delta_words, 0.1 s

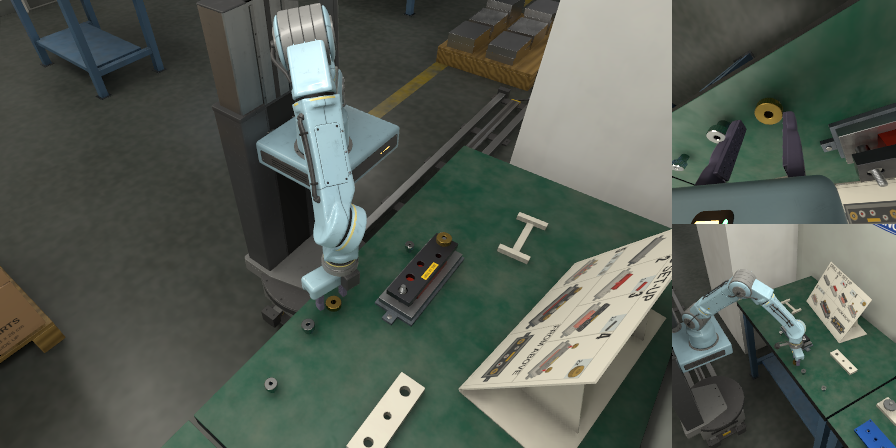R -9 773 559, -1 100 0, 81 1 59, 45. Base. Camera 1630, -2 72 70, 100 2 0

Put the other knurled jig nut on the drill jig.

R left 1 down 14 B500500500
